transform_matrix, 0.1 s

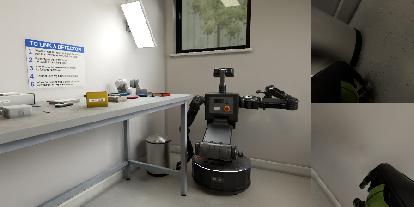R 368 -368 674, 0 0 -100, 99 16 0, 13, tips 15 27 124, 15 67 125, 6 43 75, -10 40 67, -22 39 59. L 70 411 17, -35 4 -94, -10 -100 0, 12, tips 15 -28 124, 15 -66 125, 6 -44 74, -10 -40 66, -22 -39 60. Base. Camera -2003 -194 988, 92 38 -12, 38 -92 -1
right matrix: -0.165 0.986 0.000 0.368 0.986 0.165 0.004 -0.368 0.004 0.000 -1.000 0.674; gripper: 0.013; thumb: 0.015 0.027 0.124; index: 0.015 0.067 0.125; middle: 0.006 0.043 0.075; ring: -0.010 0.040 0.067; little: -0.022 0.039 0.059
left matrix: 0.932 -0.098 -0.349 0.070 -0.091 -0.995 0.037 0.411 -0.351 -0.003 -0.936 0.017; gripper: 0.012; thumb: 0.015 -0.028 0.124; index: 0.015 -0.066 0.125; middle: 0.006 -0.044 0.074; ring: -0.010 -0.040 0.066; little: -0.022 -0.039 0.060
base: 0.000 0.000 0.000

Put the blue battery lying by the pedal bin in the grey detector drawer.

right matrix: -0.165 0.986 -0.001 0.368 0.986 0.165 0.003 -0.368 0.003 -0.001 -1.000 0.674; middle: 0.006 0.043 0.074; little: -0.021 0.039 0.059
left matrix: 0.977 -0.097 -0.192 0.068 -0.095 -0.995 0.021 0.405 -0.193 -0.003 -0.981 0.017; middle: 0.006 -0.043 0.075; little: -0.021 -0.039 0.059
